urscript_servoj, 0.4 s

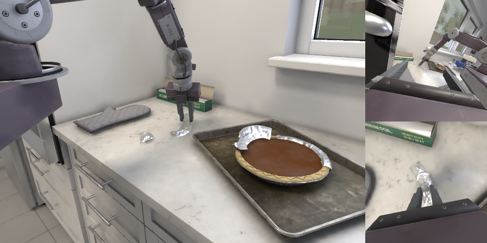R joints 39 67 82 37 15 -61, 489 -480 30, 34 -7 -94, -22 -98 -1, 25. L joints 29 52 118 70 89 17, 387 89 283, 16 -98 -7, -98 -17 12, 110. Torso joints 838. Camera -392 -475 375, 93 1 -38, 0 -100 -3
servoj([0.6809, 1.1760, 1.4276, 0.6537, 0.2678, -1.0689]) # right
rq_move(198) # right
servoj([0.5124, 0.9111, 2.0517, 1.2170, 1.5613, 0.2899]) # left
rq_move(0) # left
set_torso([0.838])

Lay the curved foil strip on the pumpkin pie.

servoj([0.6802, 1.2200, 1.3976, 0.6895, 0.2562, -1.1069]) # right
